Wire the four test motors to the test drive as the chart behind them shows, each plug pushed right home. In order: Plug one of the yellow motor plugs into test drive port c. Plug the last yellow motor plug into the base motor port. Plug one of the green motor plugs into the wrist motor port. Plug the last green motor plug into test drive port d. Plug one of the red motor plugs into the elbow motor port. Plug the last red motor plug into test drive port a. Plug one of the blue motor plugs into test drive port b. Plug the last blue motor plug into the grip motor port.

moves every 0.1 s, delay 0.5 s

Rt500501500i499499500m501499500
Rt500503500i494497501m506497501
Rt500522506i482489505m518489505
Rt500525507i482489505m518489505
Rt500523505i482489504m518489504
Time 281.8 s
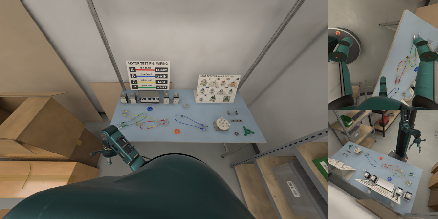C554 R418685303483595524520479596148t500416653i573542653m427542653e480642263

Rt500513501i481489502m519489502
Ri481489500m519489500
Rt500506499i482489499m518489499
Rt500507498i482490498m518490498
Rt500510498i485491498m515491498
Rt500511497i486492498m514492498
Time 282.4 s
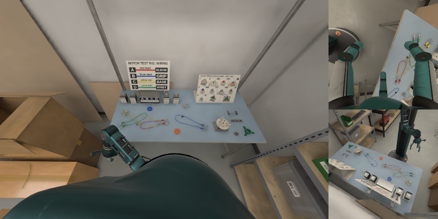C554 R418685303483595524520479596107t500440659i554531658m446531658e480642263

Rt500511496i487492497m513492497
Rt500509496i487493497m513493497
Ri487493496m513493496
Ri490494497m510494497 B500500503
B500500511
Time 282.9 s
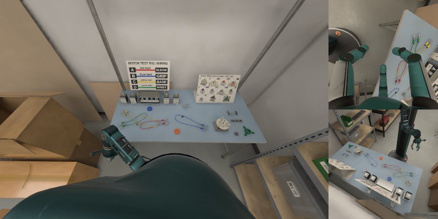C554 R418685303483595524520479596057t500453657i527516657m473516657e480642263

B500500524
Ri498499499m502499499 B500500536
R499500499 B500500547
B500500557
B500500565
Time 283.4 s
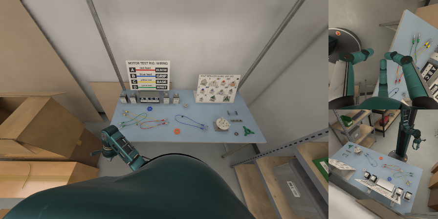C554 R418685303483595524520479596020t500465653i509505652m491505652e480642263

B500500572
B500500577
B500500581
R499500499 B500500582
B500500581
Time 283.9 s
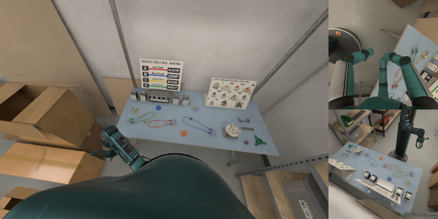C554 R418685303483595524520479596017t500466652i507504652m493504652e479642263

B500500579
B500500576
B500500569
B500500562
R501500501 B500500553
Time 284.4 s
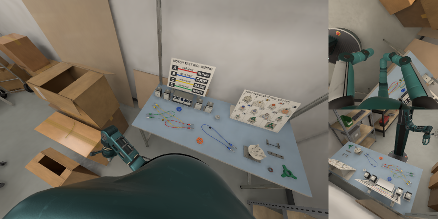C554 R418685302483595524520479596017t500466652i507504652m493504652e479642263

B500500542
B500500531
B500500519
R501499500
R501499501 B506500498
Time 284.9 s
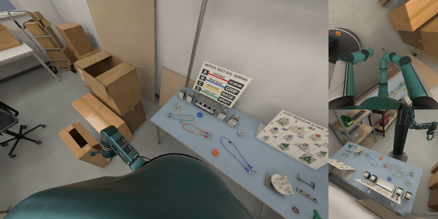C554 R418685302483595524520479596017t500466652i507504652m493504652e479642263

R501500501 B515500492
B526500486
B535499481
B545499476
B553499473
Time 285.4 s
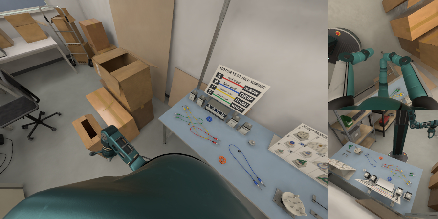C554 R418685303483595525520479596017t500466652i507504652m493504652e480642263

B559498471
R502500501 B564498467
B569498465
B571498465
B571497463
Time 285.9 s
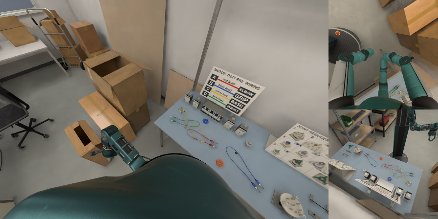C554 R418685303483595525520479596017t500466652i507504652m493504652e480642264

B570497464
B568498466
B564498470
B559498471
B552499474
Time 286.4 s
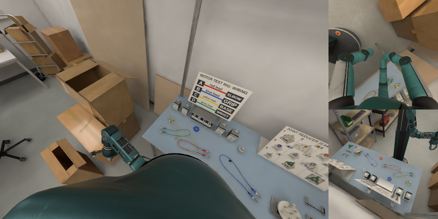C554 R418685303483595525520479596017t500466652i507504652m493504652e480642264

B544499479
R499499498 B535499482
B525499487
B514500494
hold
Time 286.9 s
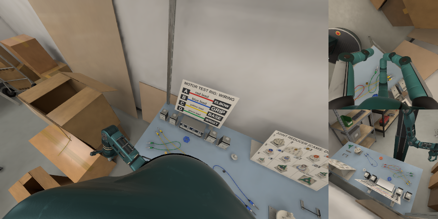C554 R418686303483596524520479596017t500466652i507504652m493504652e480642263

hold
hold
hold
hold
R515503507499502501500 B500500500
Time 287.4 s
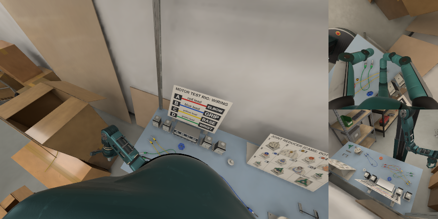C554 R418685302483596524520480596017t500466652i507504652m493504652e479642262

R530506511499504503500
R543510515499508506500
R550511517499511508500
R555512519499514510500
R556512520499516512500
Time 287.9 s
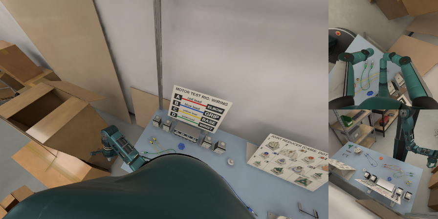C554 R418685303483595525520479596017t500466652i507504652m493504652e480642264

R556513521500517512500
R556514520500518512500
R554518519501517512500
R552522518502516511500
R546526516503514509500
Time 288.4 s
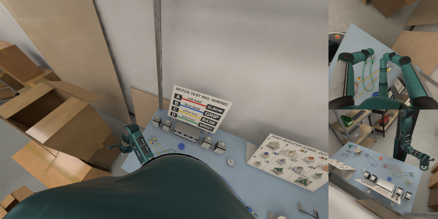C554 R439690311476594525537485592017t500466652i507504652m493504652e494646258

R540529514502511507500
R530528511501507504500
R521523509501504501500
R511513504
R504505501
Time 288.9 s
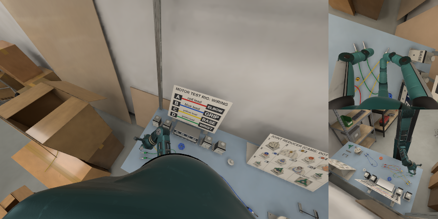C554 R467698322464587534565497576017t500466652i507504652m493504652e503648249

hold
hold
hold
R500505500e500505499
R500513500e500513500
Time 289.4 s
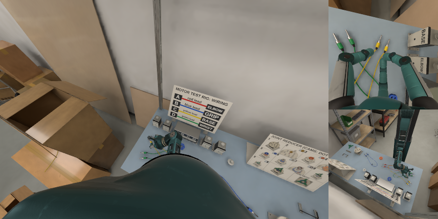C554 R482710327461583541573501568017t500466652i507504652m493504652e505648252

R500519500e500520500
R500519500e500520500
R500513500e500515500
R500506500
hold
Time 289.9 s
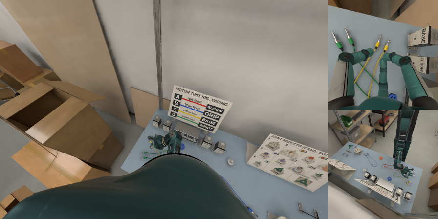C554 R482710327462583541573500568017t500466652i507504652m493504652e505648252

hold
hold
R494508506500499500500
R487517512500497500500
R484522515500496500500
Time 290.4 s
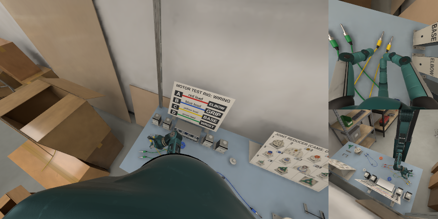C554 R482710327462583541573500568017t500466652i507504652m493504652e505648252

R486522514500496500500
R489520511501496500500
R493517507
R496514503
R498511501
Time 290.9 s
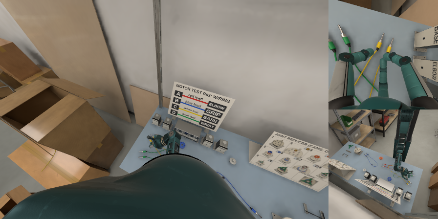C554 R479714329461583540572500569017t500466652i507504652m493504652e505647256

R499506501
hold
hold
hold
hold
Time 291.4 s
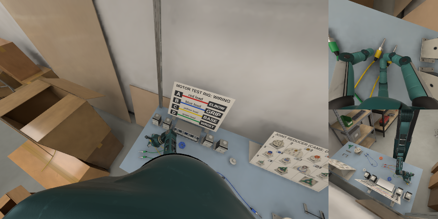C554 R474724334459583539568500573017t500466652i507504652m493504652e505645266

hold
R498500498t500503500i499499501m501500501
R497500497t500505500i497498501m502499501
R497502497t500505500i496498500m503498501
R499505499t500505500i494497499m504498500
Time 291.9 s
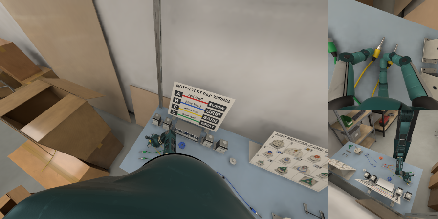C554 R474725334459583539568499573017t500466652i507504652m493504651e505644268

R499506499t500505500i493496498m505497500
R499505500t500505500
R499505500499500500500t500505500i495497497m499500500
Rt500506500
Rt500506498i486492492m508495495
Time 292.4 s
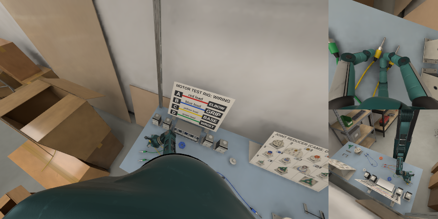C554 R473725334459583539569499573013t500470652i507504654m494503653e504645267

Rt500516493i473484481m521488485
Rt500526486i463479468m532482472
R500505501t500527485i461477463m534480467
Rm533481468
hold
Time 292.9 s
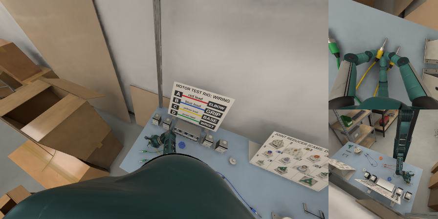C554 R473725334458582538568501573010t500474653i509505655m497502652e505644268

hold
hold
R500505501
R500503501
R500492501
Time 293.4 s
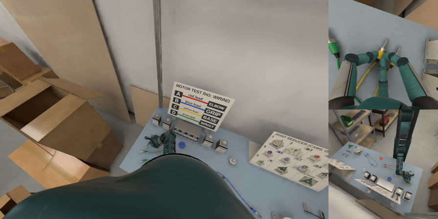C554 R473726334459583538568501573005t500478651i507504655m498501652e504644268

R501480501
R502470501t500522489i464479468m531482472
R504467499t500517492i468482474m527484478
R508467498t500520490i466480470m530483473
R511472499t500523488i463479466m533481469
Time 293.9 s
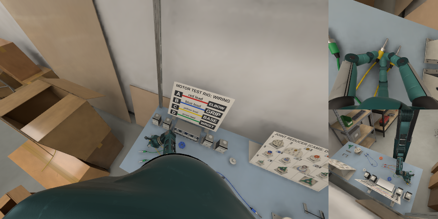C554 R473725334459583538568500573005t500478651i507504655m498501652e505644268

R508483500t500524487i462478464m534480467
hold
Rt500521489i464479468m532481471
Rt500515493i470483476m526485479
R502498500
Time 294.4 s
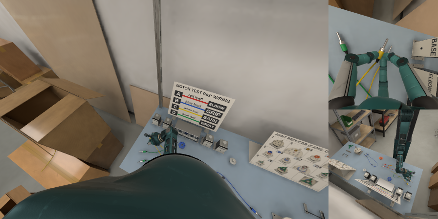C554 R475710333459583538568500573005t500479651i507504655m497502653e504646261

R513488497500504500500
R526478493500509500500t500510496i476486483m520488486
R540476489500517500500t500509496i478487484m519489487
R548480487500523500500t500512495i474485481m522487484
R552487485500527500500t500515493i471483477m525485480
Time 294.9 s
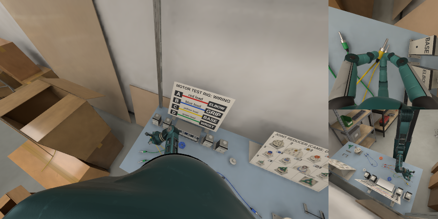C554 R477707333459583538568500573005t500479651i507504655m497502653e505647259

R552493485500529500500t500518491i468482473m528484476
R552498487500531500500t500520489i465480469m531482472
R551501488500531499500t500523487i463479465m534481468
R551503488500531499500t500524487i462478463m535480466
R551506488499530499500
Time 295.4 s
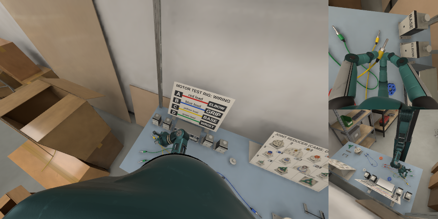C554 R495697329470583548585500552006t500478651i507504655m497502653e505648250

R551515490499530500500
R548524494500529500500
R536533499500524499500
R524536504500518499500
R514532506499511499500
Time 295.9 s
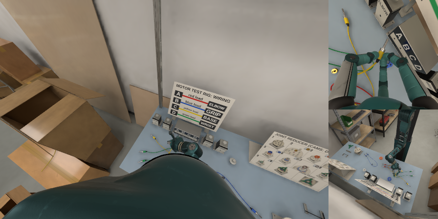C554 R522697322499583556600501502004t500480650i506504655m497502653e500648239

R509524505500505499500
R505514503
Rt500520489i464479467m533481470
Rt500515493i470483476m527485478
hold
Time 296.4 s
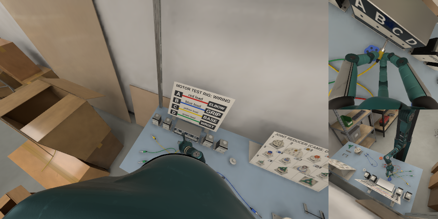C554 R541711321521583552592501461004t500480650i506504655m497502653e499648239

hold
R501501502499500500500
R502501504
R503500506t500513494i473484479m524486481
R504500506t500508497i478487485m519489487
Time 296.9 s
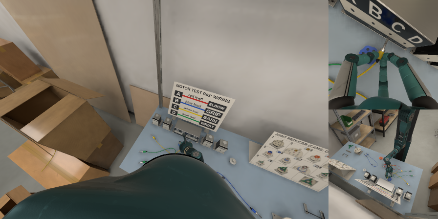C554 R543716322522583551591500459005t500479650i506504655m497502653e502648242

R503500505
R502500504
R502500504t500510496i477487484
R502499504
R503499505
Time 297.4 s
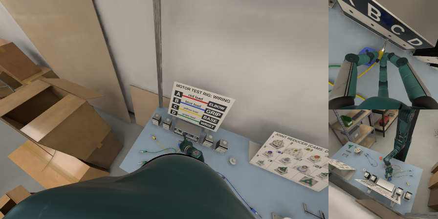C554 R544716324523583551591500459005t500479651i506504655m497502653e503648243

R503499507
R504499508
R504499510
R506500512t500511495i475486482m522488484
R508500515t500514494i472484479m525486481
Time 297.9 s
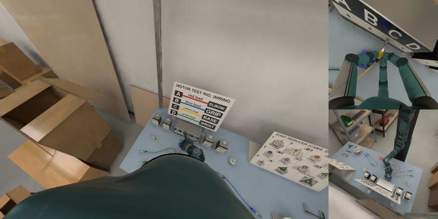C554 R545716326523583550591500459006t500478651i507504655m496502653e505648245

R507502514t500511495i473484480m524486482
R507502514t500505499i478487485m518489488
R507502513500501499500t500503499
R508503513t500504499i477487484m520489487
R505504509t500505498i476486483m521488485
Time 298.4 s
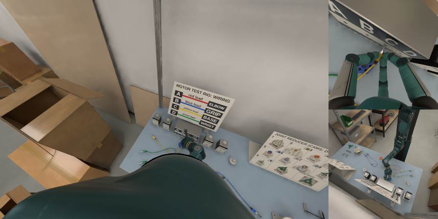C554 R547716331522583550591500459003t500482650i507504655m497502653e508648248

Rt500506498i475486482
Rt500507497i474485481m522487483
Rt500508497i473484480m523487483
R502504503t500509496i472484478m524486481
R501504500i471483478m525486481
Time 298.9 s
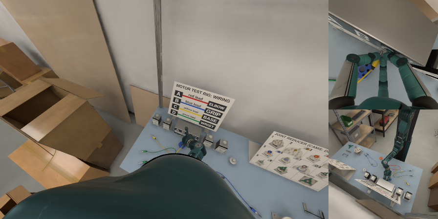C554 R549715335522584550591500459002t500483649i507504655m497502653e511647252

R499504498t500510495i470483476m526485479
R499504496t500511495i469482475m527485478
R499504496t500512494i468482474m527484477
Rt500513494i467481473m528484476
Rt500514493i467481472m529483475
